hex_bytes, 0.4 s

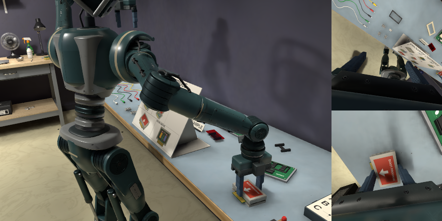R 235 558 763, -1 100 3, 94 0 34, 59. L -200 102 1517, 0 100 0, 76 0 -66, 110. Base. Camera 585, -2 35 94, 100 5 0

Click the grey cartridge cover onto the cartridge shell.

7FE7FB8D38008008008DA800800800800800800000800800800
